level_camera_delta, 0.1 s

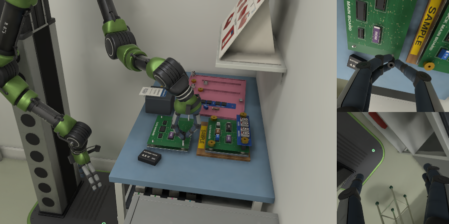R -307 901 972, 23 96 -17, 60 -28 -75, 126, tips 0 -75 146, 12 74 147, -12 74 147. L 66 629 916, -5 100 0, 100 5 -3, 3, tips 0 11 145, 12 -10 147, -12 -10 146. Base. Camera 1503, 1 51 86, 100 -2 0

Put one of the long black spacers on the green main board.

R500500500500500500500i500500500m500500500 L501516500500500500497t500492497i500507497m500506497
